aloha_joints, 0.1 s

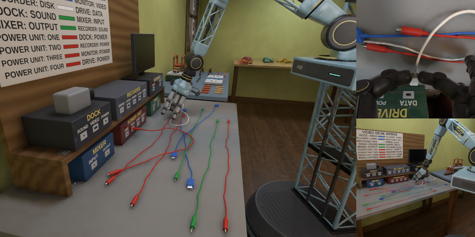R joints 29 52 8 108 -32 -2 -67, 731 -256 41, 38 -5 -92, 26 96 6, 9, tips 0 -18 159, 30 97 176, 0 14 161, -30 95 176. Torso joints 583. Camera 847 884 421, -12 -93 -35, -99 12 2
[0.513, 0.913, 0.133, 1.891, -0.566, -0.037, -1.178, 0.06, 0.000, -0.018, 0.159, 0.030, 0.097, 0.176, 0.000, 0.014, 0.161, -0.030, 0.095, 0.176, 0.583]

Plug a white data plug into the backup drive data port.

[0.474, 0.947, 0.097, 1.821, -0.541, -0.041, -1.153, 0.00, 0.000, 0.002, 0.145, 0.030, 0.097, 0.176, 0.000, -0.019, 0.137, -0.030, 0.095, 0.176, 0.583]
